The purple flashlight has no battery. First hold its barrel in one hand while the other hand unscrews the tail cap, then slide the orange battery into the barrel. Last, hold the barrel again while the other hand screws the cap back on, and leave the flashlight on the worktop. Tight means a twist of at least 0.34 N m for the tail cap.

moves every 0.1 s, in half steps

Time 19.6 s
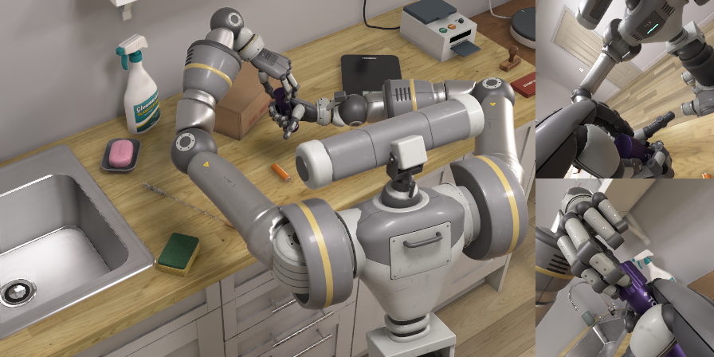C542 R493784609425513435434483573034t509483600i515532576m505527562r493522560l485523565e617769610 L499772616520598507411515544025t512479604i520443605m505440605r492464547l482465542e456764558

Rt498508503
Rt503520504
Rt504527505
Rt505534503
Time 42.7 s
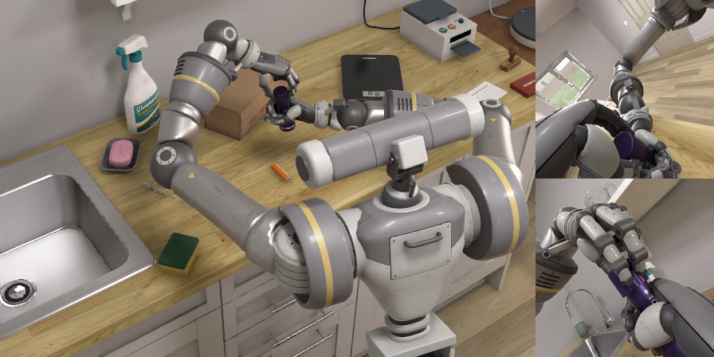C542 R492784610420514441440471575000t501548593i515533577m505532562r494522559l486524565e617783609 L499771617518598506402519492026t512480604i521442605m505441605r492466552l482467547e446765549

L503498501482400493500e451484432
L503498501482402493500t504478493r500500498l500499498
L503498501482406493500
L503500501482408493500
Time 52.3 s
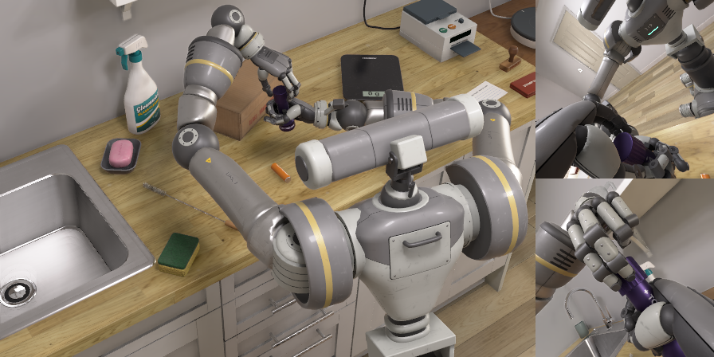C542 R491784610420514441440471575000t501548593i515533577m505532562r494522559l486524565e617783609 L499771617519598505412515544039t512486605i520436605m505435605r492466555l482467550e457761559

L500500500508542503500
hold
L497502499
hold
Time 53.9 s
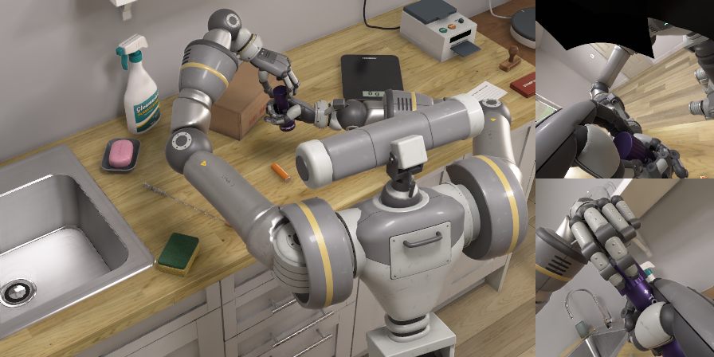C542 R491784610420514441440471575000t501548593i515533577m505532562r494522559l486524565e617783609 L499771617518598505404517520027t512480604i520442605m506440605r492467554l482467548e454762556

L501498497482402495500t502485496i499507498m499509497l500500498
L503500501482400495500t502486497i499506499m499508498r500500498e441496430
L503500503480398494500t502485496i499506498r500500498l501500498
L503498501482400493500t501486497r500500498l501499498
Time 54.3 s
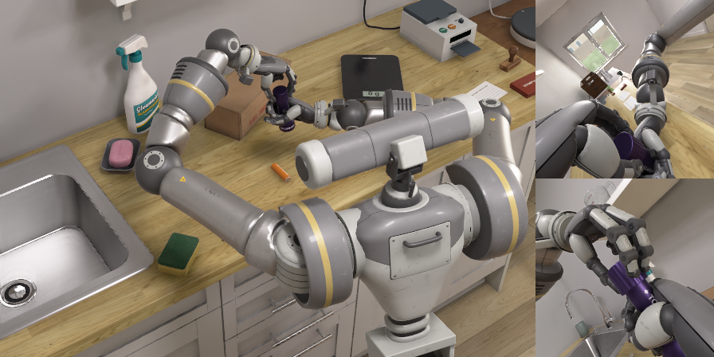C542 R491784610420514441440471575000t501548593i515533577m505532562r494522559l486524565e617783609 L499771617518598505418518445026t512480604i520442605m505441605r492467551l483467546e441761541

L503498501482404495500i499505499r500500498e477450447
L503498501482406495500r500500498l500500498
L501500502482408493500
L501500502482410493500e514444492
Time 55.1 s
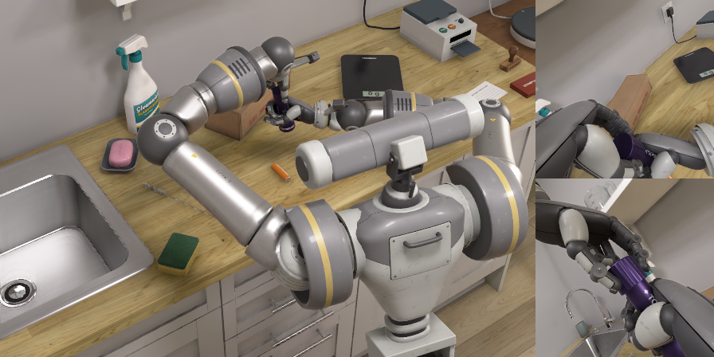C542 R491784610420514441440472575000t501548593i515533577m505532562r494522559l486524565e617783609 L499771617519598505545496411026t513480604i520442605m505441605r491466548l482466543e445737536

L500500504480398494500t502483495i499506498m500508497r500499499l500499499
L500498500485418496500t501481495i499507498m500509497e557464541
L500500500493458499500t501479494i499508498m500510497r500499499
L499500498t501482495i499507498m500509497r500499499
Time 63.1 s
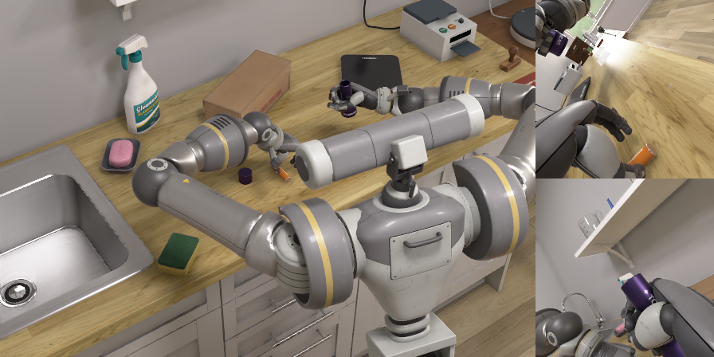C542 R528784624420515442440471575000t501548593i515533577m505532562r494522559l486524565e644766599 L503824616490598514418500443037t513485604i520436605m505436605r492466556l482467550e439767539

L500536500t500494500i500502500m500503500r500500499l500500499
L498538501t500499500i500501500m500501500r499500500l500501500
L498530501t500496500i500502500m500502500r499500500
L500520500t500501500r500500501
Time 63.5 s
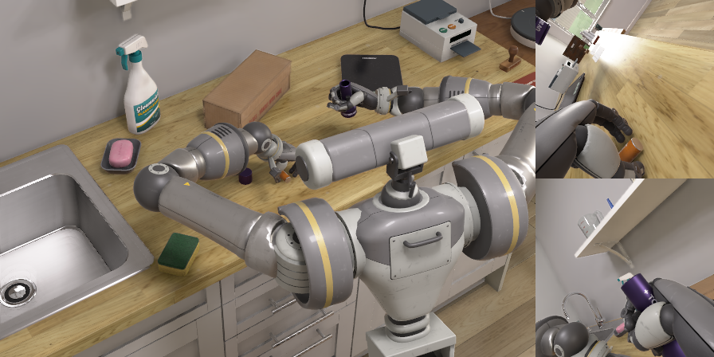C542 R528784624420515442440471575000t501548593i515533577m505532562r494522559l486524565e644766599 L503832616490599514418500443032t513482604i520438605m505438605r491466555l482468550e439771539

L500512500
L500506500t500501500
Ll500499500
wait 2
L499502498t500498500i500500501m500501500
L499500498t500495500i500504500m500505500
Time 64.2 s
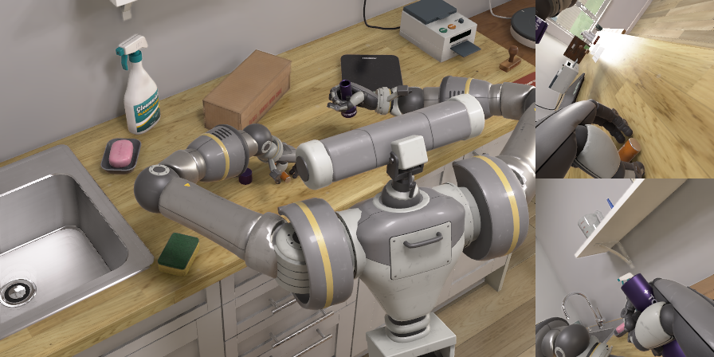C542 R528784624420515442440471575000t501548593i515533577m505532562r494522559l486524565e644766599 L503833616491598514418501443032t513483604i520439605m505439605r492466556l482467550e439772539

Lt500491500i500507500m500508500
Lt500490500i500511500m500507500
L498500501t500496500i500505500m500505500
Lt500496500i500505500m500504500
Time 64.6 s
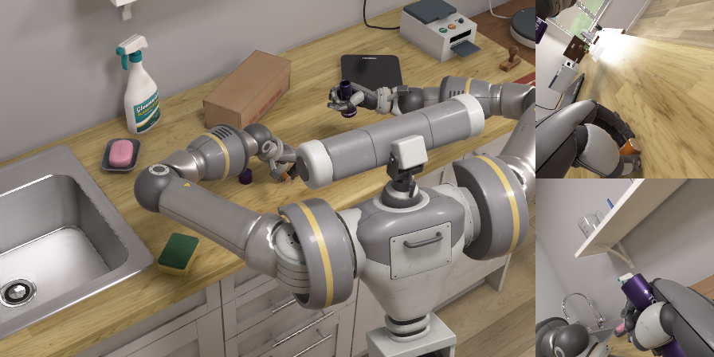C542 R528784624420515442440471575000t501548593i515533577m505532562r494522559l486524565e644766599 L503832616490599514418500443016t513475605i520446606m505446605r492466556l482467550e439772539

Lt500495498i500502499m500502499r500500499
Lt501487496i499506498m500505498r500500498l501500498
L500502500t502480493i499509497m500508496r500500497
Lt502480493i499510497m500509496
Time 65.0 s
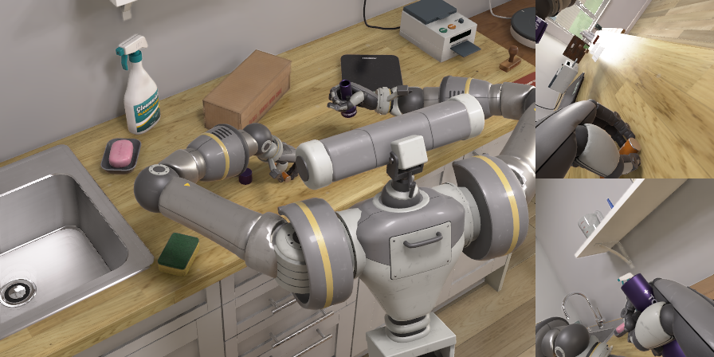C542 R528784624420515442440471575000t501548593i515533577m505532562r494522559l486524565e644766599 L503833616490599514418500443014t513473604i520447605m505447605r492466555l482467549e439772539

Li498511497m499510496r500500498l501500498
Lr500500498
Lr500500498l500500498
L500496500t502480492r500500498l500500498
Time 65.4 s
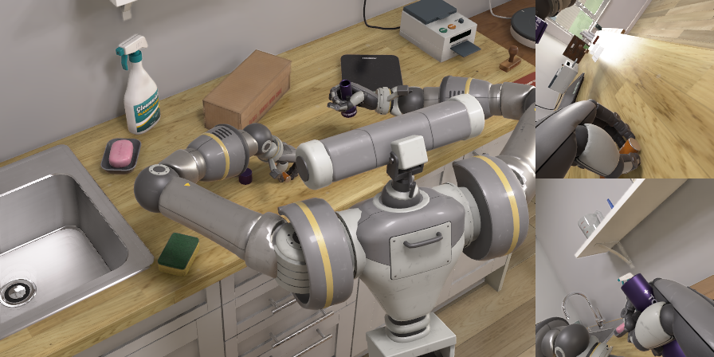C542 R528784624420515442440471575000t501548593i515533577m505532562r494522559l486524565e644766599 L503832616490599514418500443013t513473604i519448605m504448605r492467552l483467547e439772539

L498474501500494500500e499480498
L498448501499482498500i499510496r500500498l500500498e498466495
L500442500500464496500t501487495i500508497m501507497r500500498
L500448500501448493500r500499498l500499498
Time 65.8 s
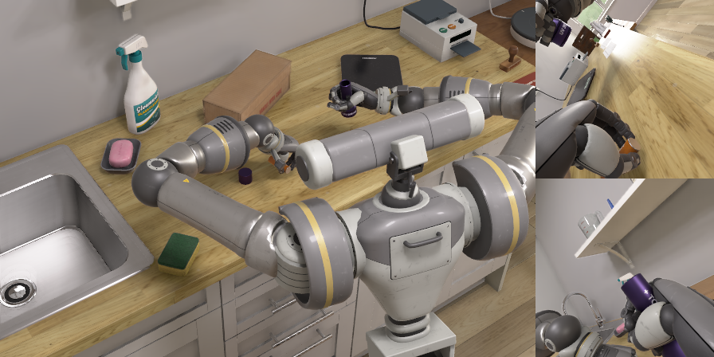C542 R528784624420515442440471574000t501548593i515533577m505532562r494522559l486524565e644766599 L503824616490599512427501431013t513473604i520447605m505448605r492467550l482467545e439766538

L496450502500442491500i499507498
L495450502500440489500r500499499
L494448501499440487500l500499499
L493444499501440487500t501486496r500499499e503474501
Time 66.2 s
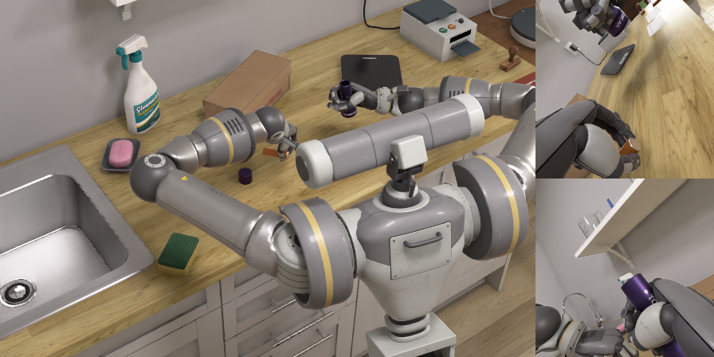C542 R528784624420515442440471575000t501548593i515533577m505532562r494522559l486524565e644766599 L502812616493599508465505406014t513473604i520448605m506448605r492466548l482466543e438762537

L493442499502440484500e505470502
L491440500501442482500e505472502
L487434499502444480500e504474498
L484432498504444479500r499499499e502474495
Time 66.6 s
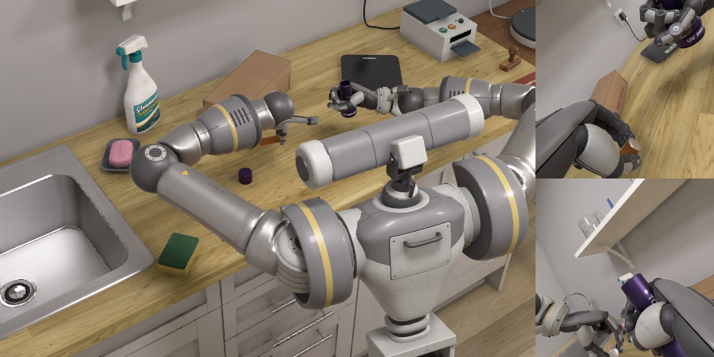C542 R528784624420515442440471575000t501548593i515533577m505532562r494522559l486524565e644766599 L500799616503600509510508401014t513474604i520448605m506448605r492465547l482465543e439756537

L481428497505444476500e503472492
L479422496507446471500e499474487
L476416495510450467500e493476479
R496500500 L475412498515456465500e491480475
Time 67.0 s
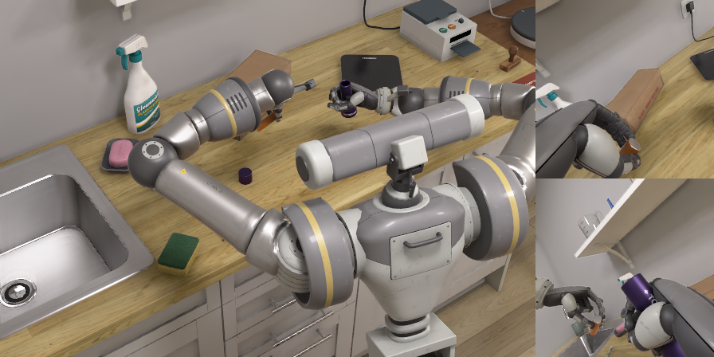C542 R528784624420515442440471575000t501548593i515533577m505532562r494522559l486524565e644766599 L496784615517597517546507412014t513474604i520448605m506448605r491464547l482465543e439750534

R472496490500502504500 L477404497520462461500e488484468
R445496478498504510500 L482404495523470457500e487490466
R430498474497506512500 L504414505529480457500e490496478
R429498477497506512500 L530434518533488460500
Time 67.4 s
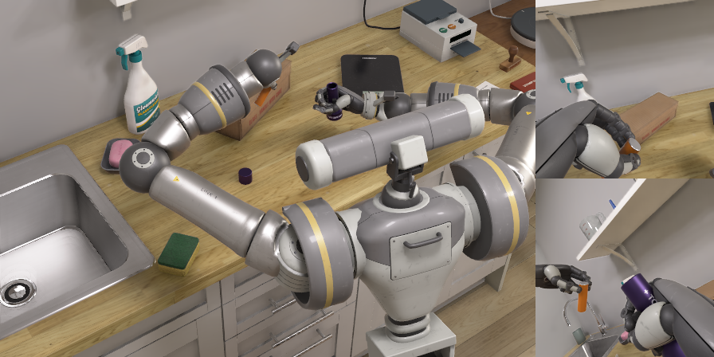C542 R518783620418509444444468576000t501548593i515533577m505532562r494522559l486524565e638773602 L493760616541581542570501429014t513474604i520448605m506448605r491464547l482465543e437748528

R429498478497506512500 L549468522533496466500
R428494475497506512500 L555498522528502475500
R430494474496506511500 L548510516517502484500m499507497
R438496479496504511500e442580497 L538510512
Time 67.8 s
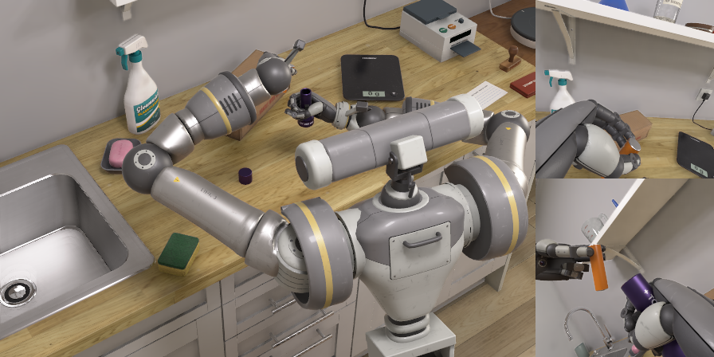C542 R502782615415500447450466580000t500548593i515533577m505532562r494522559l486524565e626790605 L505756621555561556571500430014t513474604i520448605m506448605r491464547l482465543e437752532

R453498483498504510500e451566493 L520504506
R466496487e461556491 L505502502
R480498494499502503500e477534493
hold
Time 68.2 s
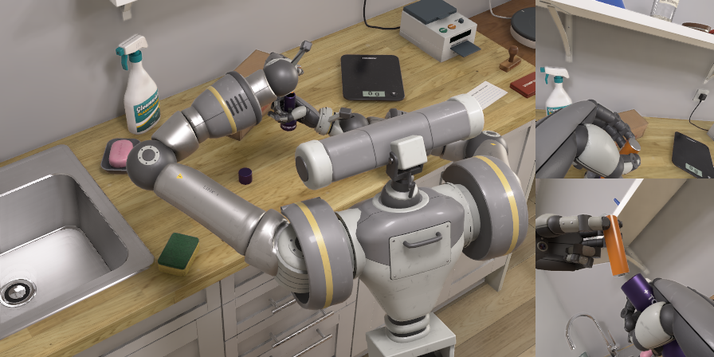C542 R494781612415495448453464581000t500548593i515533577m505532562r494522559l486524565e618802604 L507757622556561557571500430014t513474604i519448605m505448605r491464547l482465543e439752534

R502500499
hold
L500502500501502502500
L502506504499504507500
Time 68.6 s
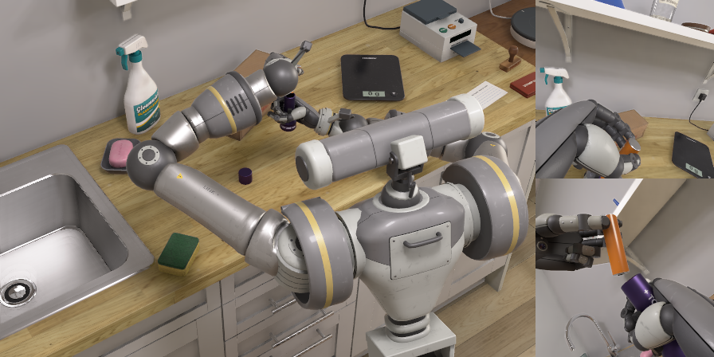C542 R494781612414495449454465581000t500548593i515533577m505532562r494522559l486524565e618802603 L507757622556561556571500429014t513474604i519448605m505448605r491464547l482465543e439752534

L502510505497504512500
L502506504498502510500
hold
hold
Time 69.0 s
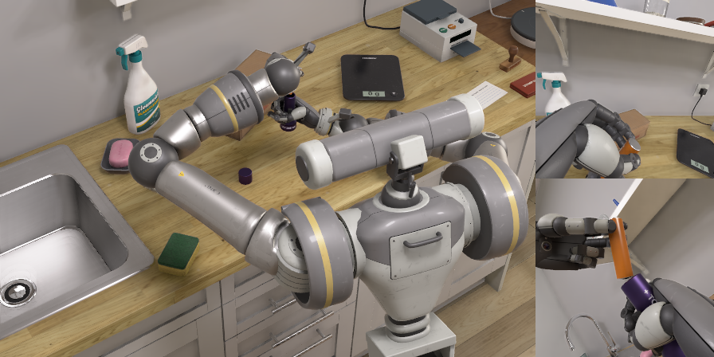C542 R494781612414495449454465581000t500548593i515533577m505532562r494522559l486524565e618802603 L507759623553565554570504428014t513474604i519448605m505448605r491464547l482465543e439751535

hold
L502500499
L502502499501500502500
L504504498502502504500
L504506498
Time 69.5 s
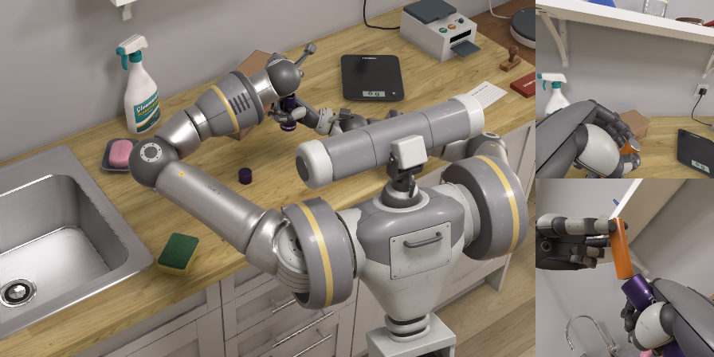C542 R494781612414495449454465581000t500548593i515533577m505532562r494522559l486524565e618802603 L508759622552566555569505428014t513474604i519448605m505448605r491464547l482465543e439751535

L502506499
hold
L501502502
L503500503
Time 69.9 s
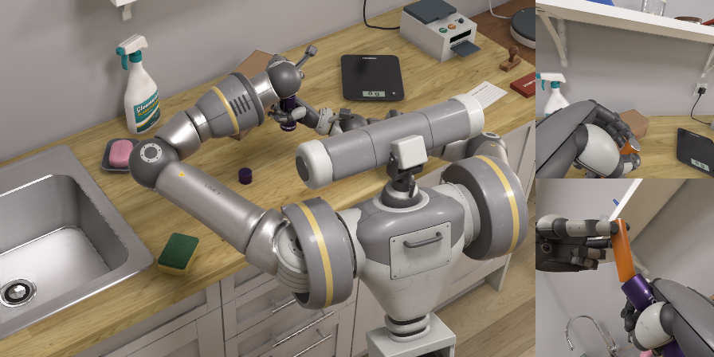C542 R494781612414495449454465581000t500548593i515533577m505532562r494522559l486524565e618802603 L508760622552566554569505428014t513474604i519448605m505448605r491464547l482465543e439752536

L503500503502500499500
L501500502505500498500e498498496
L500500500507500495500
L499498498505500496500
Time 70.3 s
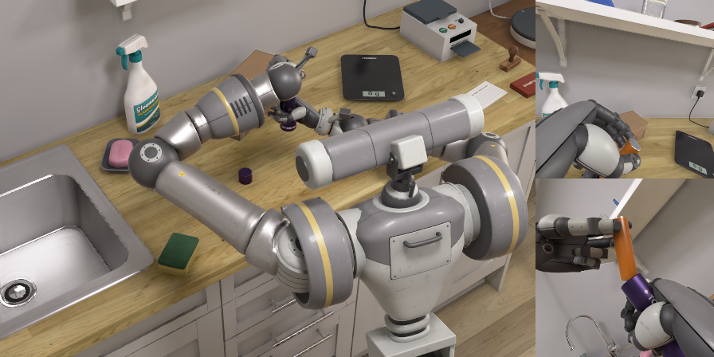C542 R494782612414495449454465581000t500548593i515533577m505532562r494522559l486524565e618803603 L509760623553564556569506428014t513474604i519448605m505448605r491464547l482465543e439752535

hold
L500500500
hold
hold
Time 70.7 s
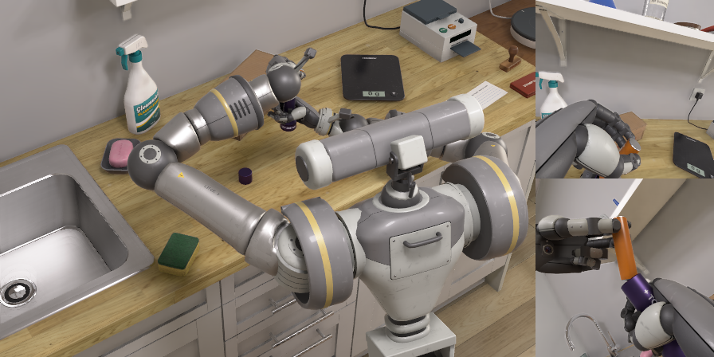C542 R494781612414495449454465581000t500548593i515533577m505532562r494522559l486524565e618803603 L509760623554562557569506428014t513474604i519448605m505448605r491464547l482465543e439752535

L497502497510500489500
L492504492519500479500
L489504490521500478500
L491504489522500480500
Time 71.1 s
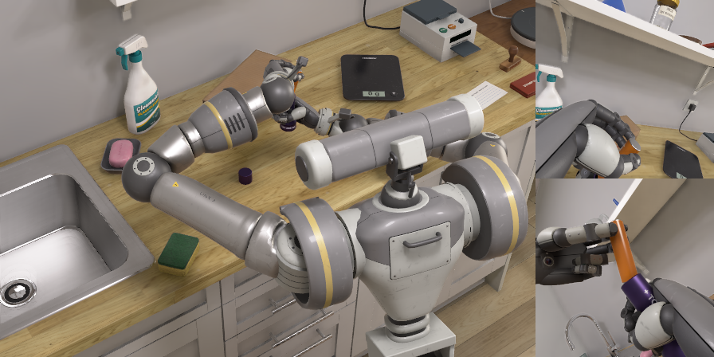C542 R494782612414495449453465581000t500548593i515533577m505532562r494522559l486524565e618803603 L507760622560549563570506429014t513474604i519447605m505448605r491464547l482465543e436759531

L493504488520500480500
L491506489518500481500
L489508490519500483500
L492510491517500484500
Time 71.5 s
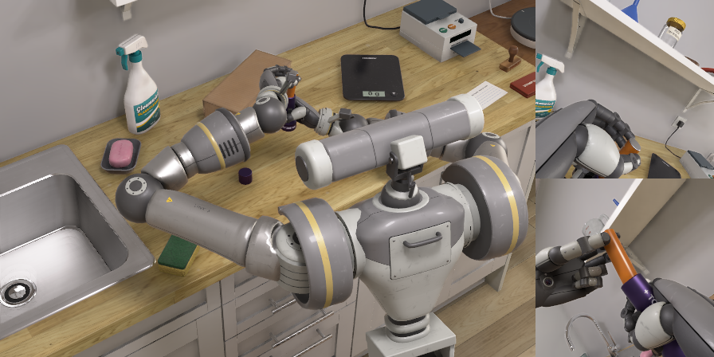C542 R494781612414495449454465581000t500548593i515533577m505532562r494522559l486524565e618803603 L505761619566530569571506430014t513474604i519447605m505448605r491464547l482465543e432768526

L496506495e494514485
hold
hold
L498502501500500500500
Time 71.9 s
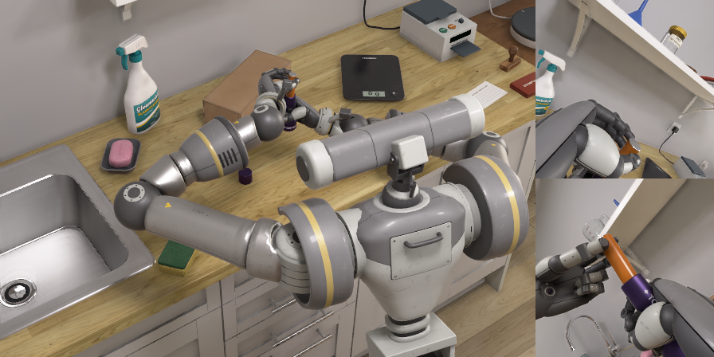C542 R494781612414495449454464581000t500548593i515533577m505532562r494522559l486524565e618802603 L505761619567524570571506430014t513474604i519448605m505448605r491464547l482465543e432769525

hold
L497500499502500499500
L494506496508500494500
L489516496513500490500
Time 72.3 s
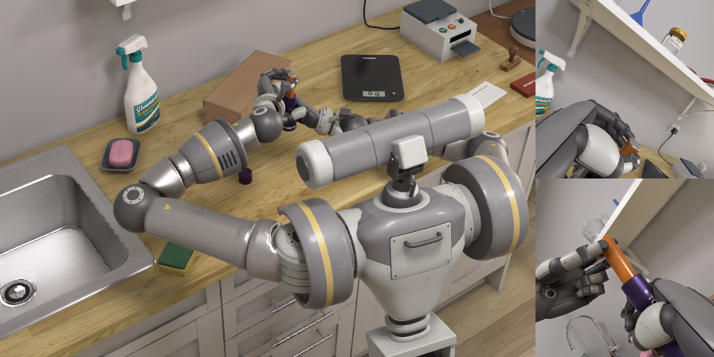C542 R494781612414495449454465581000t500548593i515533577m505532562r494522559l486524565e618802603 L505762619567523570571507430014t513474604i519448605m505448605r491464547l482465543e431771523

R498500501 L492520497510500493500
L499520498
L502518499e502526499
L500518500t499486495i500506498e502528499
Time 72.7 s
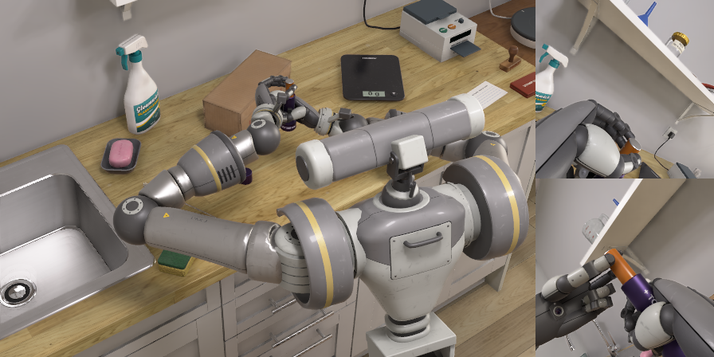C542 R494781612414495449453465581000t500548593i515533577m505532562r493522559l486524565e618802603 L503766618568516571571508430014t514474604i519448605m505448605r491464547l482465543e431777522

L498516501e499518498
L500510500
L500506500
L500506500
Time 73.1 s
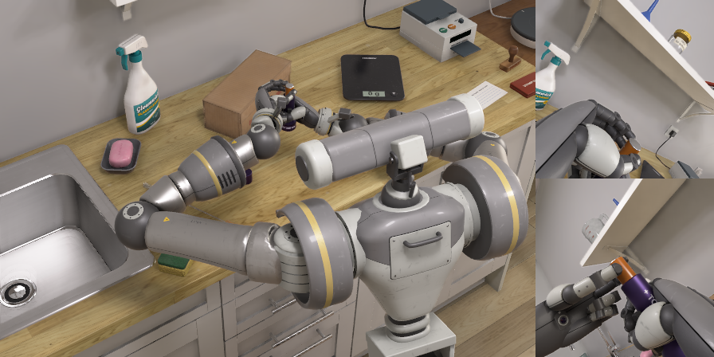C542 R494781612414495449453465581000t500548593i515533577m505532562r493522559l486524565e618802604 L503769618568516571571508430014t513474604i520448605m505448605r491464547l482465543e431780522

hold
hold
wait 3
Lt499489497i499504499m500504498
Lt500496499i500501499m500501499
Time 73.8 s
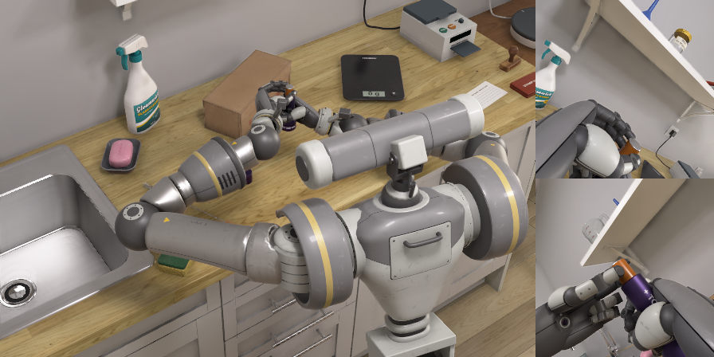C542 R494781612414495448453465581000t500548593i515533577m505532562r493522559l486524565e618802604 L503769618568516571571508430014t513474604i520448605m505448605r491464547l482465543e431781522

Lt500501500i500499500m500499500
hold
Lt500501500i500499500m500499500
Li500499500m500499500
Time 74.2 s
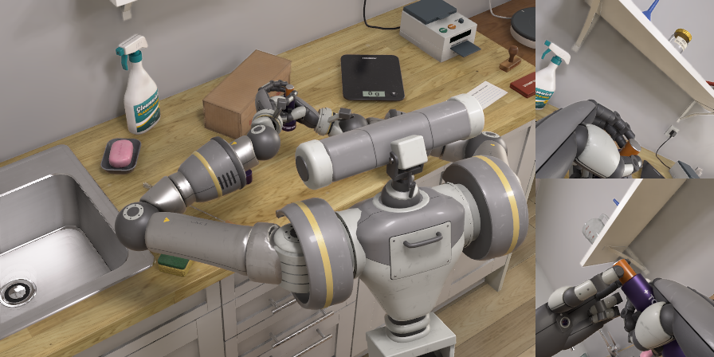C542 R494781612414495449453465581000t500548593i515533577m505532562r493522559l486524565e618802604 L503769618568516571571508430017t513476605i520446605m505447605r491464547l482465543e431781522

Lt500502500i500497500m500497500
Lt500507499i500494500m500493500r500501502l500501502
Lt500507500i500493500m500493500r500501503l500501503
Lt500505500r501503504l501502504
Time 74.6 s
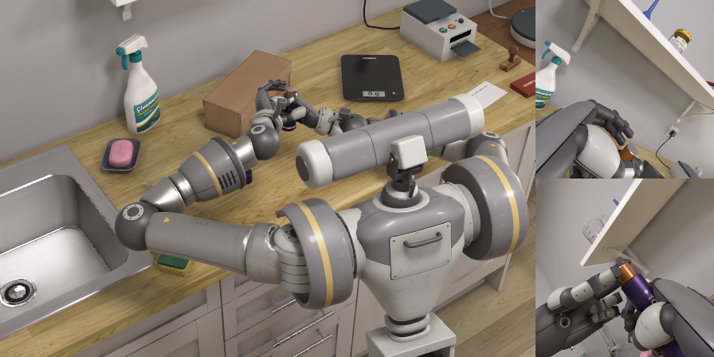C542 R494781612414495449454465581000t500548593i515533577m505532562r493522559l486524565e618802603 L503769618568516571571508430028t513481604i520441605m505441605r491465548l481466544e431781522

Lr500501505l501501504
Lm500499500l500500503
Lr500500502l500500502
Lr500500502
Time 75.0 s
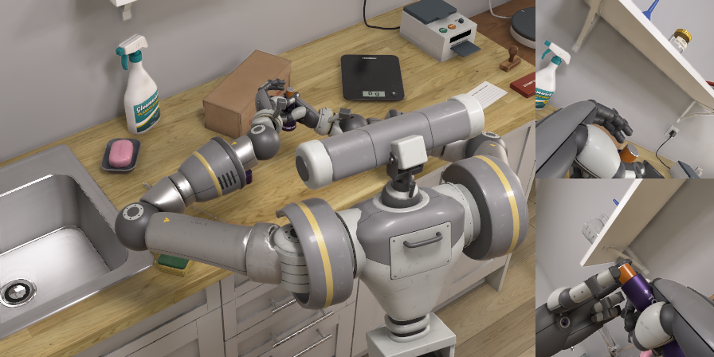C542 R494781612414495449454465581000t500548593i515533577m505532562r493522559l486524565e618802603 L503769618568516571571508430033t513483604i520438605m505439605r491466553l482467548e431781522

Ll500500501
Lr500500502
Ll500500501
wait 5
L479488481t500504500i500496500m500496500
L457480462498500501500t500507500i500493500m500493500
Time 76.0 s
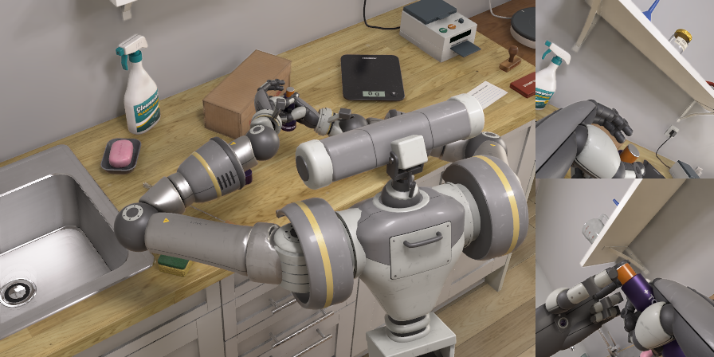C542 R494782612414495449454465581000t500548593i515533577m505532562r493522559l486524565e618802603 L502769617568516571571508430034t513484604i520438605m505438605r492467555l482467550e430780519

L452490464488500512500t500506500
R502500499502500499500 L456506480474500525500
R511504506504500494500 L465516495464500533500
R521504508504500489500 L470522502462502538500e500450500
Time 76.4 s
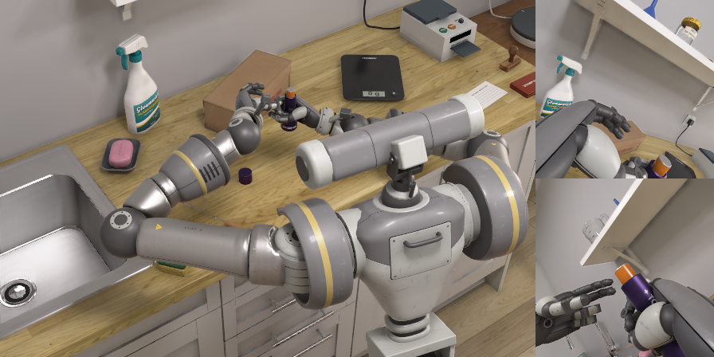C542 R495782612414497449453464581000t500548593i515533577m505532562r493522559l486524565e619800604 L492770612564538567570507429046t513490604i520432605m505432605r492467555l482467550e427771510

R526502509505500487500 L476526504462504538500
R526504509505500487500 L477528508461504541500
R524506509505500487500 L479536511461508541500
R524506509505500487500 L480540513464510542500
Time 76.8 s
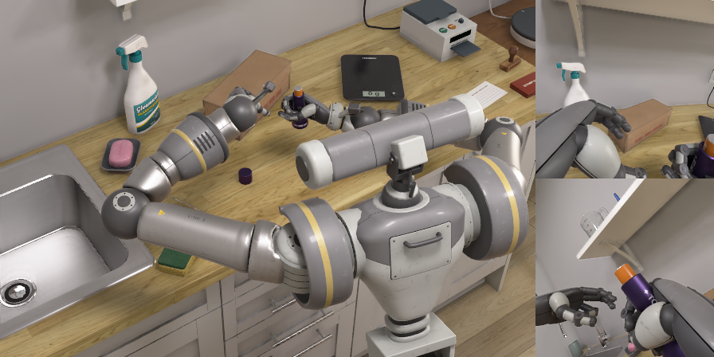C542 R500783614414507449450466580000t500548593i515533577m505532562r493522559l486524565e626791605 L486777613549573548565506424046t513490604i520432605m505432605r492467555l482467550e429763515

R523504507505500487500 L481542512466514543500
R523502507506500489500 L483548512467518540500e514480537
R516502506 L485554511471522539500
R505500502501498497500 L487558510474528540500
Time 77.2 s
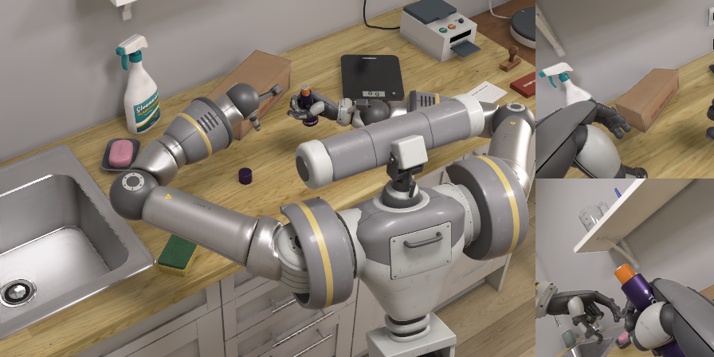C542 R505784616415515449448467579000t500548593i515533577m505532562r493522559l486524565e630783605 L482787614530592525555506416046t513490604i520432605m505432605r492467555l482467550e432760523

L489564509477534536500
L491568508481540532500
L495568504487546525500
L499568503491550519500e498518501
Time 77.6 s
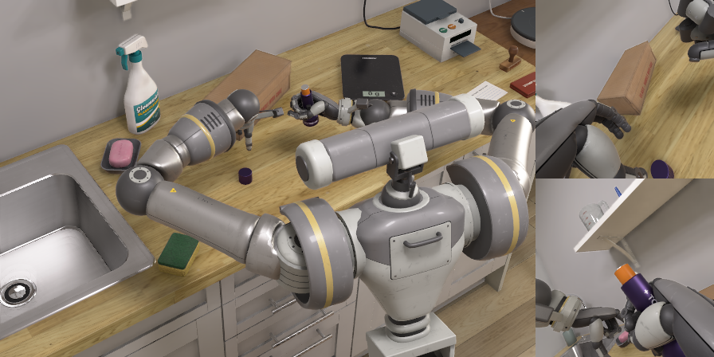C542 R505784616416515449447468578000t500548593i515533577m505532562r493522559l486524565e630781606 L479804616506600503523502403046t513490604i520432605m505432605r492467555l482467550e433763528

L499566503495550513500e496518495
L500564500498544505500e495524493
L500560500501526502500
L500552500500510500500
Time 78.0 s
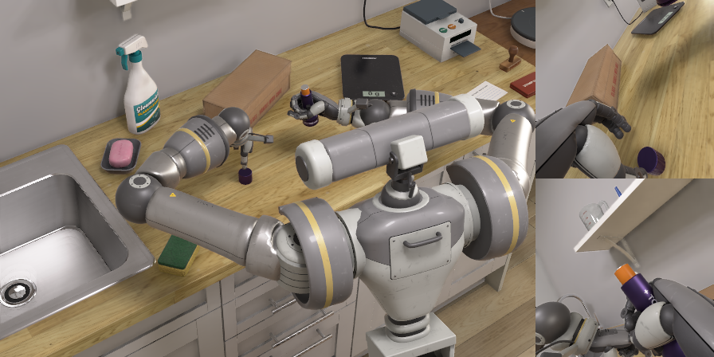C542 R505784616416515449447467578000t500548593i515533577m505532562r493522559l486524565e630781606 L478817616501600500494500400046t513490604i520432605m505432605r492467555l482467550e432768527

L500530500
L500510500
hold
hold
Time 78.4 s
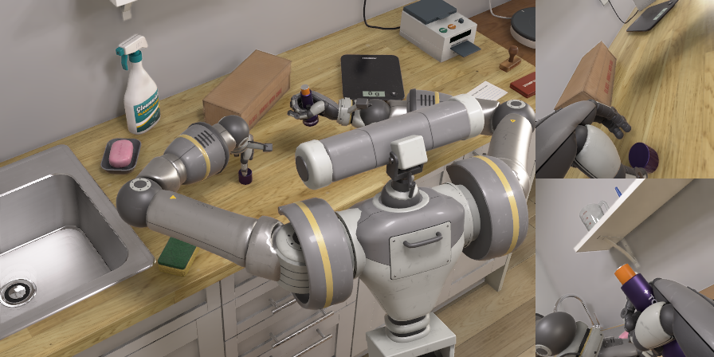C542 R505784616416515449447467578000t500548593i515533577m505532562r493522559l486524565e630781606 L479822616501600500491500400046t513490604i520432605m505432605r492467555l482467550e433769527

L500518500t500498500i500502500m500501500
L500534500t500495500l501500500
L500538500t500489499i499505500m500504500r500499498l501500499
L500532500t500498500i500501500m500501500r500499500l501500500
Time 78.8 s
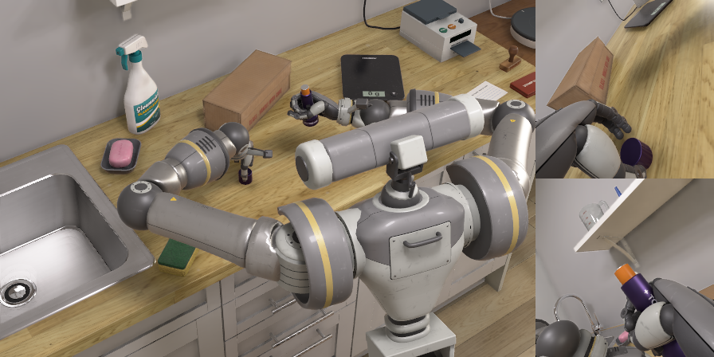C542 R505784616416515449447468578000t500548593i515533577m505532562r493522559l486524565e630781606 L478828616501600500492500400039t513485604i520434605m505433605r492466555l482467550e433772527

L500522500t500503500
L500516500r500500501
L500508500i500499500
hold
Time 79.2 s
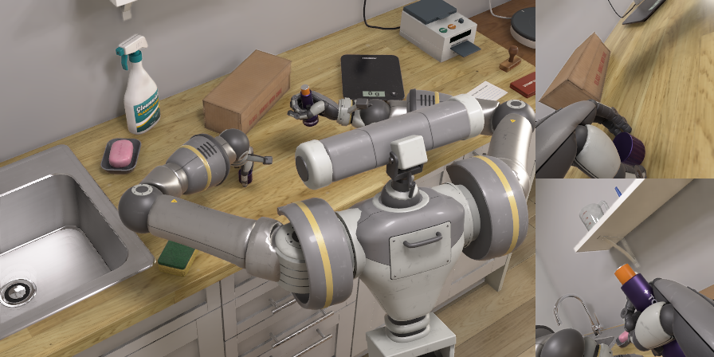C542 R505784616416515449447467578000t500548593i515533577m505532562r493522559l486524565e630781606 L478832616501600500492500400042t513487604i520434605m505434605r492466555l483467550e433774528

hold
Lt500496500i500504500m500503500
Lt500492500i500507500m500506500
Lt500489500i500510500m500509500
Lt500496500i500505500
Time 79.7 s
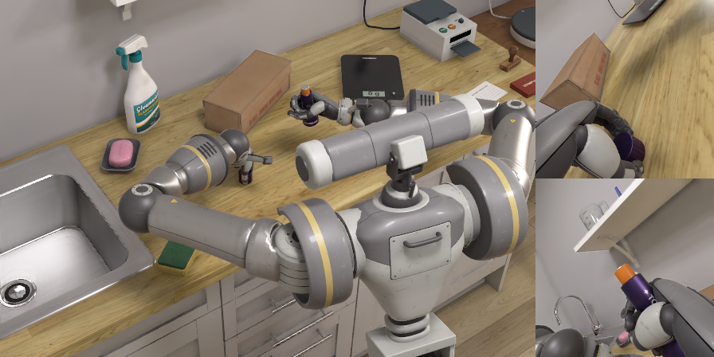C542 R505784616416515449447467578000t500548593i515533577m505532562r493522559l486524565e630781606 L478832616501600500492500400029t513481605i520441605m505439605r492466555l483467550e433774528

Lt500502500i500505500m500499500
Lt500493498i499502499m500502499
Lt501484496i499505498m500505498r500500497l500500498
Lt502480495i499506498m500508498
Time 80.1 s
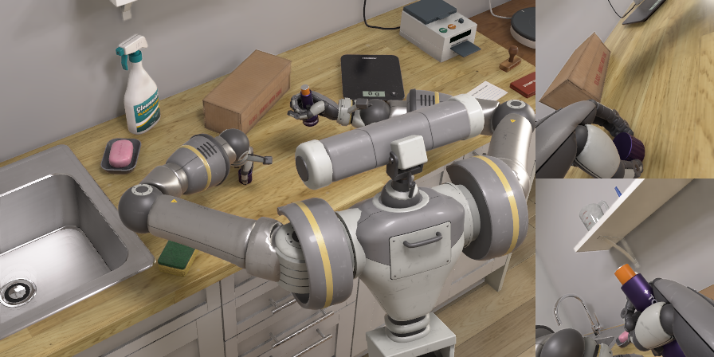C542 R505784616416515449447467578000t500548593i515533577m505532562r493522559l486524565e630781606 L478832616501600500492500400028t513480604i520442605m505440605r492466555l482467549e433774528

Lt501486497i499506499m500506498
Li499507499m500507498r500500498l500500498
Lm500508498r500500498
Li499508498r500500498l500500498
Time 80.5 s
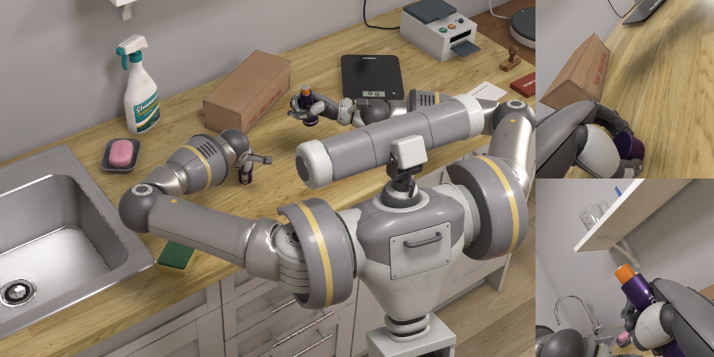C542 R505784616416515449447467578000t500548593i515533577m505532562r493522559l486524565e630781606 L478832616501600500492500400027t513480604i520442605m505440605r492466551l482467546e433774528

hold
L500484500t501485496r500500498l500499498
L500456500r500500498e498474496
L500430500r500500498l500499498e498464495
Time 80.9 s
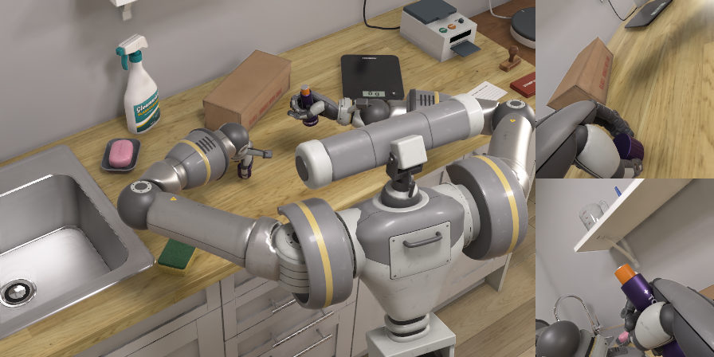C542 R505784616416515449447467578000t500548593i515533577m505532562r493522559l486524565e630781606 L478825616501600500492500400026t513479604i520443605m505440605r492466549l482466544e433772527

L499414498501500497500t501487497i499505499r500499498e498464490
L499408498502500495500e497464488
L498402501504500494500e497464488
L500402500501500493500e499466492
